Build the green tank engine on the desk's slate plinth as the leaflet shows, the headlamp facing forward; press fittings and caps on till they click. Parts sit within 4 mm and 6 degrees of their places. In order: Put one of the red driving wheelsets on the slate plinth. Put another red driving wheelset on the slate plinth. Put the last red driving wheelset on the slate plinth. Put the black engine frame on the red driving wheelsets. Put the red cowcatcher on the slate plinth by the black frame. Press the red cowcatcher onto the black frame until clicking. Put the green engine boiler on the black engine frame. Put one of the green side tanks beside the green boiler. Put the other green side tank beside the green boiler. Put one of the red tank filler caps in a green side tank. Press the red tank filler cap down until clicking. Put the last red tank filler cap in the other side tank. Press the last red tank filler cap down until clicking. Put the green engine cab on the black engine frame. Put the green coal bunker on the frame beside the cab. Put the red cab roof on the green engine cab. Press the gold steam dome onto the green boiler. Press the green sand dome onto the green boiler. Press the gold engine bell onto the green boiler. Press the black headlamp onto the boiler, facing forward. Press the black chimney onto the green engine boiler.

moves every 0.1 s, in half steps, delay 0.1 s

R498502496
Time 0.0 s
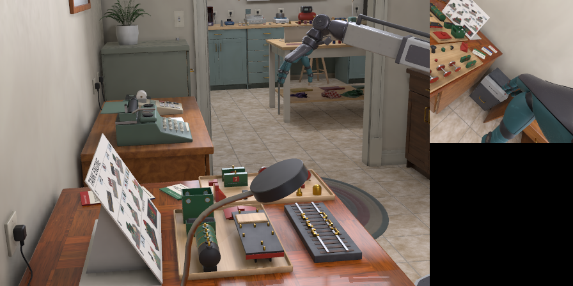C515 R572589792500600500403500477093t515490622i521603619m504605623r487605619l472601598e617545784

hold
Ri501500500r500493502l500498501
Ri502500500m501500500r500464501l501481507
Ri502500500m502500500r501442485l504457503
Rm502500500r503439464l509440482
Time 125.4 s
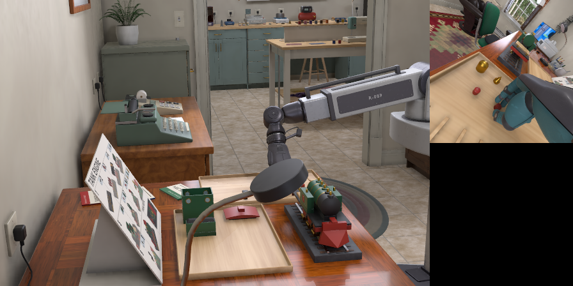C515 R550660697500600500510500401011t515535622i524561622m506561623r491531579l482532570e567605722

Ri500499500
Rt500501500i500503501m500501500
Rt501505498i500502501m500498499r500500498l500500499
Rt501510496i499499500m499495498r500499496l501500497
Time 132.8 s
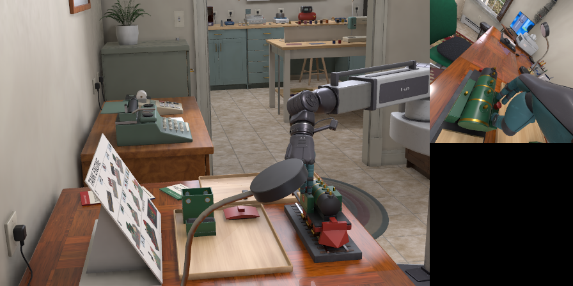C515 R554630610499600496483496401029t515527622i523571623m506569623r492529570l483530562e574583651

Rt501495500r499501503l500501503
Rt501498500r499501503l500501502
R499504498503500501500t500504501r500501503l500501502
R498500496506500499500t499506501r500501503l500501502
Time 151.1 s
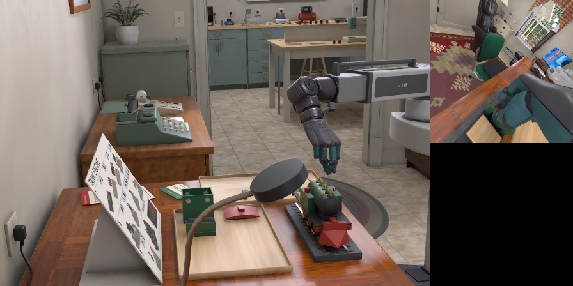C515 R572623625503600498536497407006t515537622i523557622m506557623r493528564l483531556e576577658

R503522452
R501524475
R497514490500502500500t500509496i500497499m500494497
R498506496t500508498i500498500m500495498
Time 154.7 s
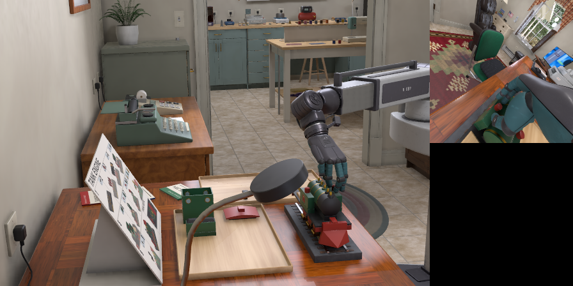C515 R573630611502600498536497407029t515526621i524571623m506570623r492531573l482531565e576583648

Rr499501503l500501502
R499502498501500502500r499501503l500501502
R498498496504500504500l500501502
R498492496l500501502
R499488498503500501500r500500501l500500504
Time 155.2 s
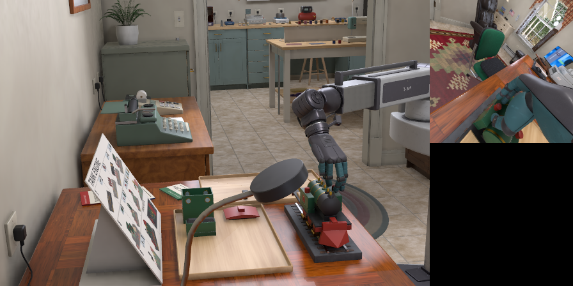C515 R573630611501600499536499407029t515526621i524570623m506570623r491532577l482532567e577583648

R503486492
R509488478
R510492470
R509498473
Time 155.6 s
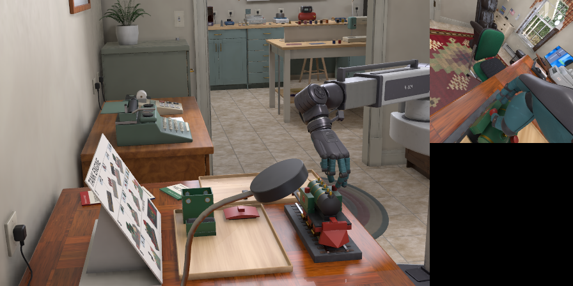C515 R574626610500600500536500407029t515526621i524570623m506570623r491532578l482532570e578579646

R506502481
hold
hold
R498504496
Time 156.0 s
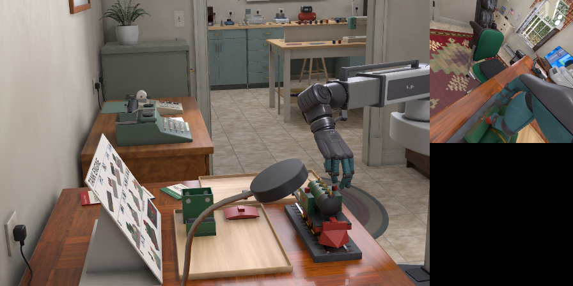C515 R575626606500600500536500407029t515526621i524570623m506570623r491532578l482532570e579579642

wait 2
R499508498
R498512496501502502500
R498514496
R496514497
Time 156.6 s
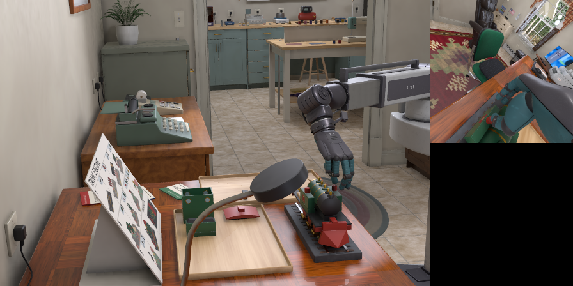C515 R575626606500600500536500407029t515526621i524570623m506570623r491532578l482532570e579579642

R496516497t500499501
R496518497
R496520497
R496524497
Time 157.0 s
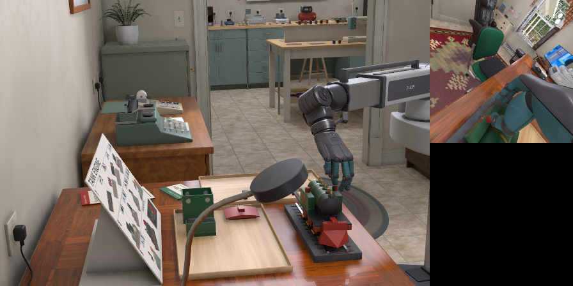C515 R575627606499600501535501406028t516527621i524570623m506570623r491532578l482532570e579580642

R494524496499500498500t498497502
Rt496496502
hold
Rt494495503
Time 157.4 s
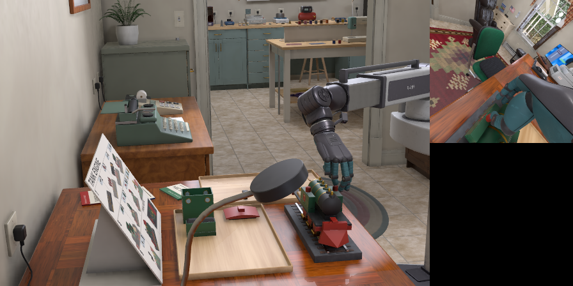C515 R575627606500600502535502406027t518528621i524570623m506570623r491532578l482532570e579580641

hold
Rt493494503
R496522497t492493503
R496516497
R498510496t492493502
R499504498t492493502
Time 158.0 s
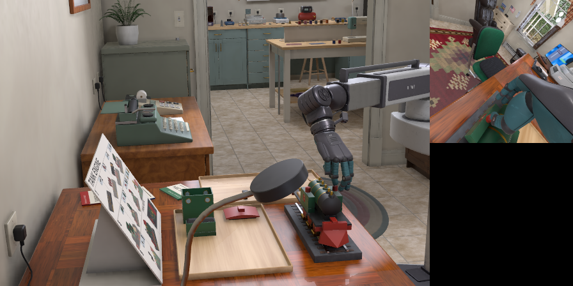C515 R575627606500600502535502406028t517527622i524570623m506570623r491532578l482532570e579580641

R499502503
R494504514t495494500
R487510524t498495500
R487516524t504502499
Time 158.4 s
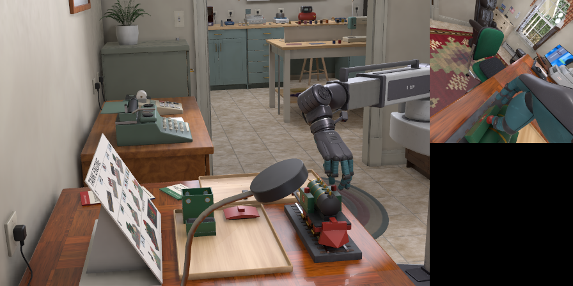C515 R575626606500600501535501406033t510522624i524570623m506570623r491532578l482532570e579579643

R489520519t505505499
R492520511t505505499
R496516502
Rt501501499
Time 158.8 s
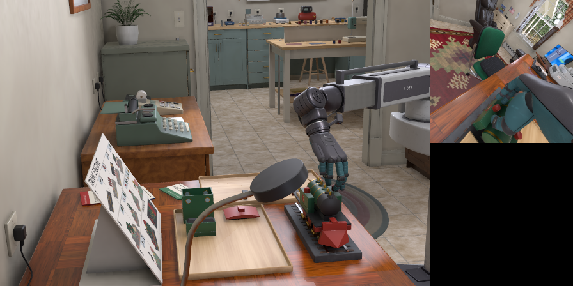C515 R573629611500600500535500406032t513523623i524570623m506570623r491532578l482532570e578582647

hold
hold
Rt500504500i500496500m500497500
R499506498i500494500m500495500
Rt500504500i500494500
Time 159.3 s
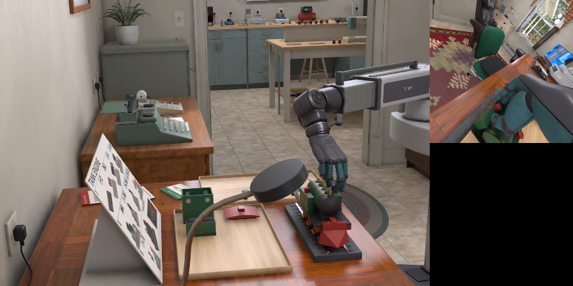C515 R573630611500600500535500406026t515527622i524568623m506569623r491532578l482532570e578582647

Rt500504500i500494499m500495500
Rt500504500i500494499m500495500
Rt500504500m500495500
Rt500504500m500495500
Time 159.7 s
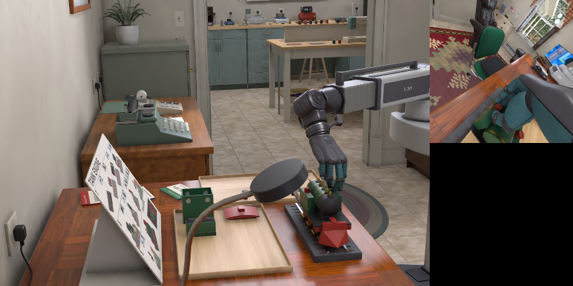C515 R573630611500600500535500406014t515532622i524561622m506562623r491532578l482532570e578583647

Rt500504500m500496500
Rt500504500
Rt500501500
Rt500499500m500499500
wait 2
Rt500501500i499504501
Rt500506498i499501500m500497498r500499498l501500499
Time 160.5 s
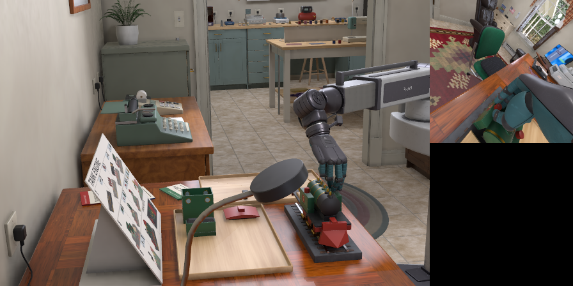C515 R573630611500600500535500406010t515534622i524559622m507558623r491532578l482532570e578583647

Rt500508498m500496498r500499496l501499496
hold
Rt500505498r500499496l501499496
Ri500499500m499496499r500499496l501500496
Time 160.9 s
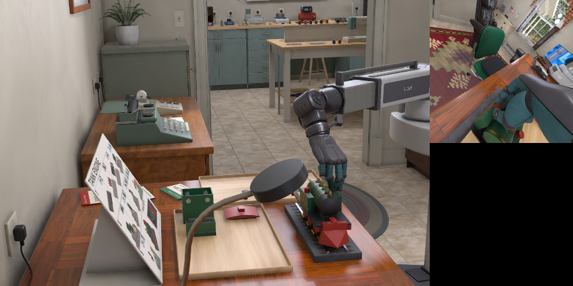C515 R573630611500600500535500406008t515536622i523561622m507558623r491531575l482531566e578583647

Rt500505498r500499496
Rr500499496l501500497
R498502496t500506498r500499496l501500497
R498498496t500507498i500498499r500499496
R498496496i500497499m500496498r500499496l501500498
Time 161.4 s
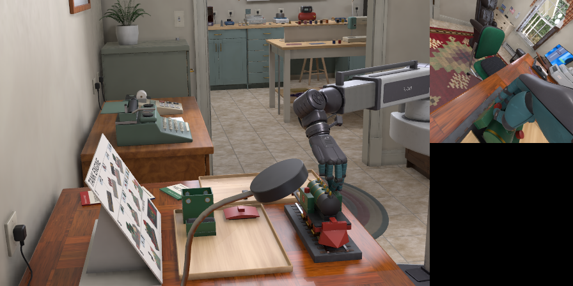C515 R573630611500600500535500406007t515537621i523561623m506556623r491530571l483531562e578583647

R499496498t500507498i499496499r500500496l501500498
Rm500495498r500500496l501500498
Rr500500496
Rr500500496l500500499
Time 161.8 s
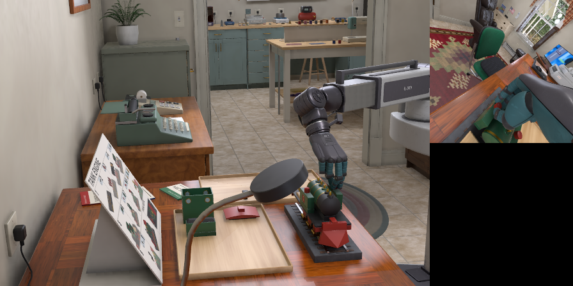C515 R573629611500600501535500406006t515537621i523561622m506556622r492529567l483531558e578581647

Rm500496498
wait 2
R496508497
R496510497
R499510498
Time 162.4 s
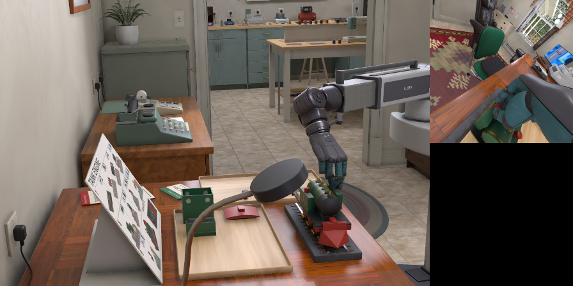C515 R573629611500600501535500406006t516537621i523560622m506556622r492529564l483531557e578582647

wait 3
Rt500504499i500498500m500498500r500500499
Rt500501500i500501500m500501500r500500501
Rt500499500r499500500
Ri500501500r500500499
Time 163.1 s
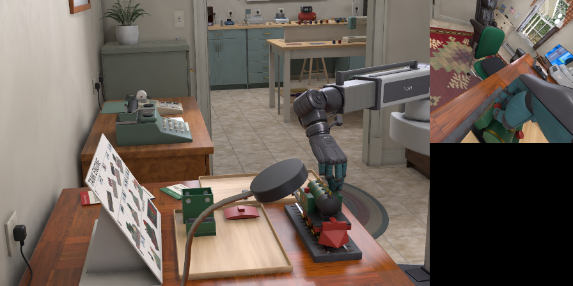C515 R573630611500600500535500406007t516537622i523561623m506556623r492529565l483531557e578582647

Rt500499500i500501500m500501500r500500499
Rt500499500i500502500
Rt500495500i500506500m500506500r500500501l500500501
Rt500490500i500509500m500511500r500500503l500500502
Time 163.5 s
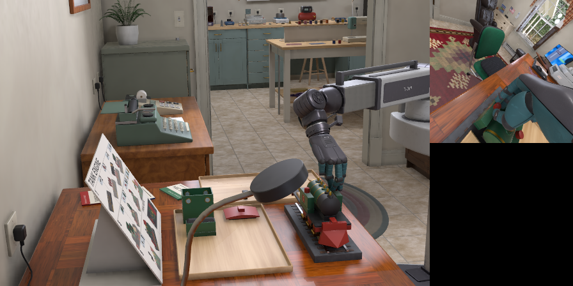C515 R573630611500600500535500406010t515535622i523562623m506558623r492529565l483531557e578582647

Rt500488500i500512500m500514500r500499506l500500508
Rt500488500i500513500m500514500r499502509l500500508
Rt500489500i500513500m500512500l500501508
Rt500488500i500512500m500511500r500502505
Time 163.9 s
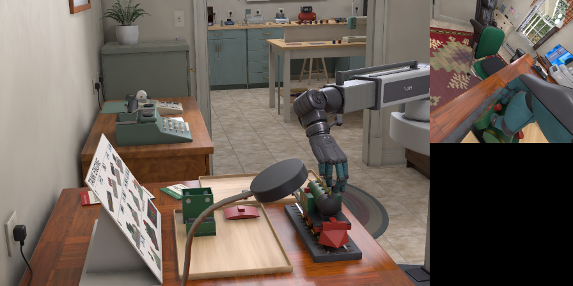C515 R573630611500600500535500406035t515523622i523575623m506572623r492529571l482531563e578582647

Rt499486500i500511500m500511500r500501503l500502504
Rt499483499i500511499m500511500r500501502l500501502
Rt498481498i500510498m500512500l500501502
R496504497500498500500t497480497i500510497m500511500r500500501
